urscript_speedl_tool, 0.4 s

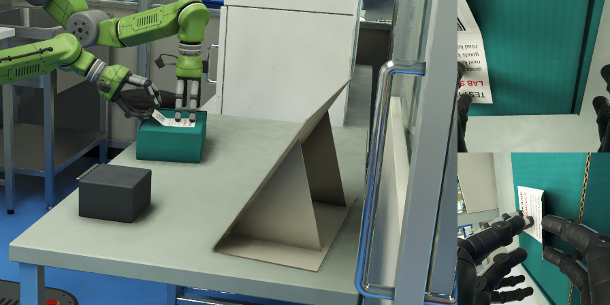R -168 432 1817, 87 50 -3, -50 87 2, 15, tips 19 -15 146, 18 16 147, -18 17 146, -18 -15 146. L -81 453 1896, 1 100 4, 4 -4 100, 126, tips 19 74 147, 18 -75 147, -18 -75 146, -18 74 147. Base. Camera 1342, 2 29 96, 100 -6 0

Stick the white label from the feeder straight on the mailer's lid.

speedl(in_tool([0.013, 0.027, -0.089, 0.00, 0.00, 0.00]), a=5) # right
rq_move(225) # right
set_thumb([0.000, 0.000, 0.000]) # right
set_index([0.000, 0.000, 0.000]) # right
set_middle([0.000, 0.000, 0.000]) # right
set_ring([0.000, 0.000, 0.000]) # right
speedl(in_tool([0.004, 0.000, -0.018, 0.00, 0.00, 0.00]), a=5) # left
rq_move(0) # left
set_thumb([0.000, 0.000, 0.000]) # left
set_index([0.000, 0.000, 0.000]) # left
set_middle([0.000, 0.002, 0.001]) # left
set_ring([0.000, 0.000, 0.000]) # left
set_base([0.000, 0.000, 0.000])
